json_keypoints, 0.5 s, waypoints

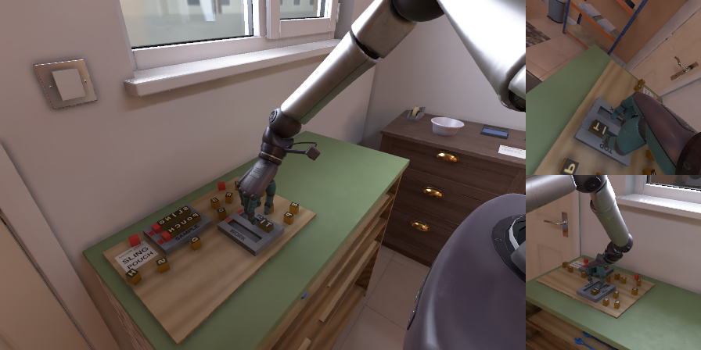R 529 -35 925, -1 -1 -100, -8 100 -1, 19, tips 15 23 124, 15 71 125, 6 43 69, -10 41 61, -22 40 55. Base. Camera 140 307 1361, 63 -57 -52, -68 -73 -2
{"arm": {"points": [530.0, -33.9, 1045.4, 530.8, -54.6, 925.7, 527.8, -15.7, 925.3], "thumb": [14.8, 23.1, 124.4], "index": [15.1, 70.7, 125.4], "middle": [6.2, 43.5, 68.6], "ring": [-9.9, 40.7, 61.5], "little": [-21.9, 39.8, 55.2]}, "base": [0.0, 0.0, 0.000]}

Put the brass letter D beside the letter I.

{"arm": {"points": [596.6, 104.1, 1046.3, 597.9, 82.8, 926.5, 595.2, 122.9, 926.1], "thumb": [14.9, 22.8, 124.4], "index": [15.0, 71.4, 125.4], "middle": [6.5, 43.4, 74.2], "ring": [-9.9, 40.6, 65.3], "little": [-21.1, 39.8, 58.9]}, "base": [0.0, -0.1, 0.000]}
